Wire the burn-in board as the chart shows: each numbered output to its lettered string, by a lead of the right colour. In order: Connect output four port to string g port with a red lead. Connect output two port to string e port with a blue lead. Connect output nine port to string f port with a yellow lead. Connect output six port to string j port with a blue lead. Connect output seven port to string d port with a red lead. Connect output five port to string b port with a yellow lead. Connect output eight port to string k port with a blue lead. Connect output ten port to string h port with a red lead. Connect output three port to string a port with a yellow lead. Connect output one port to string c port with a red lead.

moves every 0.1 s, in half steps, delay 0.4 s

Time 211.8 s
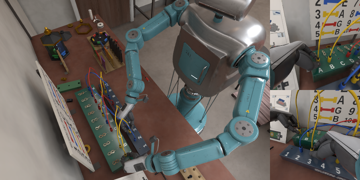C556 R494711328528578444412498453000t516537624i517559626m507545563e500662439 L491705294461576552582503557001t515465624i516443625m507455563e596655304

R500518503t500521492i502479491 L501520501t501480492i504521491
R498522504t501523490i503476489 L503524500t501477490i504523489
R500526503t501524490 L501526501t501476490i505524489
R500528500t502524490 L501528501
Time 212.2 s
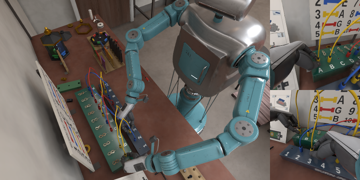C556 R494711328528578444412498453000t516537624i517559626m507545563e500662439 L491705294461576552582503557001t516465624i516443626m507455563e596655304

R500528500 L501530501
R499522499
hold
L501522501
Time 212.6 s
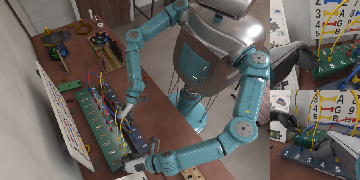C556 R494712329528578444412497453000t516538624i517558625m507545562e500663439 L491706294461576552582504557000t516464624i516444625m507455563e597657305

hold
hold
hold
hold
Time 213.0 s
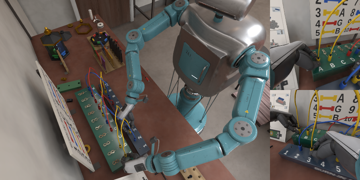C556 R493713329528578444412497453000t517538624i518558625m507545562e501664439 L491707294461576552582504557000t516464624i516444625m507455563e596657305

R500512500t501521491i502479491m500500501 L501514501t499488496i502513495
R500504500t499510496i500489496m499499505 L501508501t501500500i500501500
R499498501t498496499i498501499m499499509 L503504500t500501500i500499500
R498492504t498492500i498506500m499500508 L504498499t500501500i500499500
R492490512t498491500i498506500m500500507e491486511 L506488492t500502500i500499500
R490486519m500499504 L509476484499500501500t500503500i500498500
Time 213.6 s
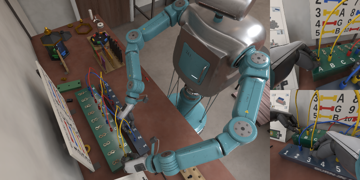C556 R493713329528578444412497453000t517538624i518559625m507545562e501664439 L491707294461576552582503557000t516464624i516443625m507455563e596657305

R496478528497500503500t500498500m500500503 L518458476494500505500t499504500i499495499m500500502
R505468536498500507500i499500500 L527442473489500512500m500501507
R522466537504500513500 L531434478482500519500m499500505
R536472532506500516500i500499500 L531434486477500523500i500498500m499500503e564470478
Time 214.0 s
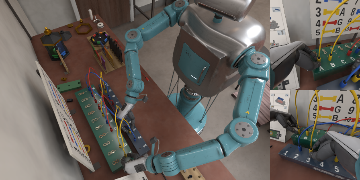C556 R493711330528579445412498453008t515531624i516563625m506544572e499662440 L492706293462577552582502557003t516466624i516441626m507455563e597656304

R544474528509500519500 L530436492475500523500t500501500m500502504e565464482
R541472528512502519500 L529438493473498521500m500502504e557458486
R535470528513502518500m500500499 L526446496475496517500m500501504e546452491
R530472527515502514500 L523454501478496511500
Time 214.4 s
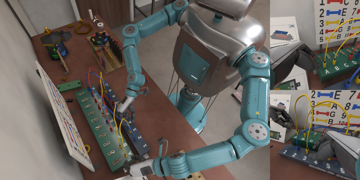C556 R494705336523580445412493453011t515529624i515565625m506544575e496660447 L496695288456577545581514556008t516470624i515436625m507456568e606652300

R524472527516502512500e498462491 L522458504480496507500
R519470537520504514500e496454493 L530456503480494505500m500499501
R517468549527504516500e498448491 L541454501479492503500m500499501
R508472557533504516500 L551460500480492496500m500499501
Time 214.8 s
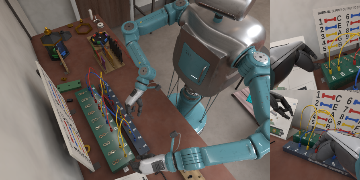C556 R502699343511586450413484453010t515529624i515565625m506544575e494656448 L502682285443577529577537553009t516470624i515435625m506458572e618643297

R496480562535504515500 L557470500488494489500
R485490564535504512500 L558480502495496486500
R479498567536504511500 L561490502498498483500
R483506571536504511500e496470514 L561494502500498482500
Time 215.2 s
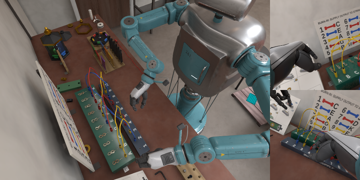C556 R506693351501593463414482453010t515529624i515565625m506544574e494647446 L509672285439578514573548549009t516470624i515435625m506457573e627641297

R488514577535502509500e496474517 L558496502500498482500
R494524580535502509500 L551496503500498482500
R501534585535500509500 L545496503501500483500
R508540587534500508500 L538496501501500486500
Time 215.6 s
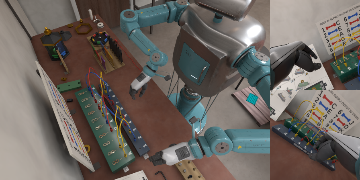C556 R503690366490599487414485451010t515529624i515564625m506544574e493639448 L521667286446584507575544549009t516470624i515435625m506457574e638638297

R515544586529500506500 L535496501501500489500
R519548582528500507500e500498500 L534498502499500490500
R522550579526500509500e508478482 L535498501499500487500
R526552568524500508500e513478467 L545496500499500484500
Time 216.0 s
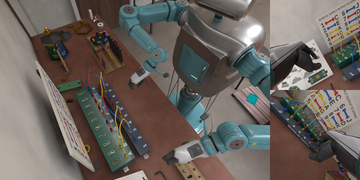C556 R501695384483598512414491449010t515529624i515564625m506544574e492636452 L533667286457590507580534550009t516470624i515435625m506457574e646638299

R531554556521500508500e511508464 L554494500500498482500
R532548539515500508500e514516455 L552494502498500483500
R527538521508500506500e517508456 L542496502499500484500
R515522508e513498470 L526500499
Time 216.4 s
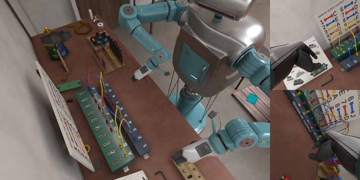C556 R505705403477592532415497448010t515529624i515564625m506544574e492635452 L541666286465594506582527550009t516470624i515435625m506457574e650638300

Re505500490 L508500500
hold
hold
R500500500 B499500500
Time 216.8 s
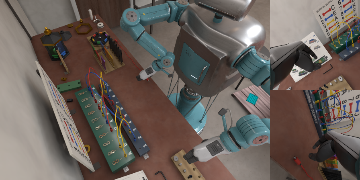C556 R511715413471586541415497447010t515529624i515564625m506544574e495637444 L552665287476597506584518551009t516470624i515435625m506457574e655638302

B492500500
B480500500
B473500500
B477500500
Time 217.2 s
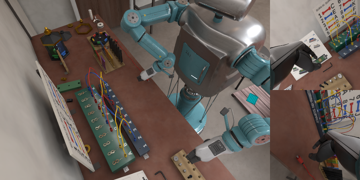C556 R511716413471586542415497447010t515529624i515564625m506544574e496637442 L553665287478597506585516551009t516470624i515435625m506457574e656638302

hold
hold
hold
hold
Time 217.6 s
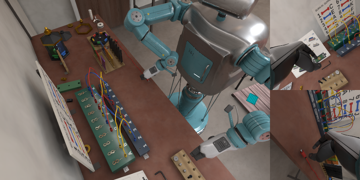C556 R518716417471586542415497447010t515529624i515564625m506544574e502637446 L560665291478597506585516551009t516470624i515435625m506457574e662638306

hold
hold
hold
hold
